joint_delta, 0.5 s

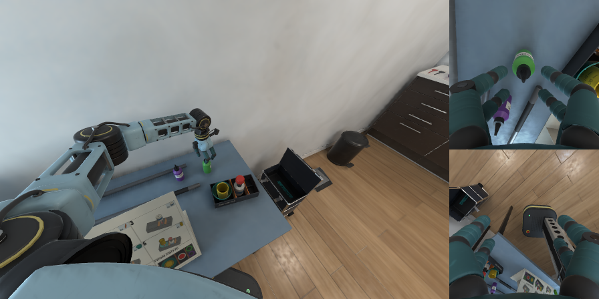R joints 70 133 -54 128 -66 98 -2, 220 -472 1194, 0 0 -100, -100 -6 0, 88, tips 19 -52 131, 19 52 131, -19 52 131, -19 -52 131. L joints 71 42 -86 75 -101 78 -86, 543 258 928, 0 0 -100, -50 -87 0, 43, tips 19 30 131, 19 -29 131, -19 -29 131, -19 29 131. Torso joints 800. Base. Head 18 48. Camera 127 23 1499, 64 21 -74, 31 -95 0

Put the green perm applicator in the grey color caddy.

R500500500500500500500501t500500500i500499500m500500500r500500500 L447459484422483433474501t500501500i500499500m500499501r500502500 B500500500
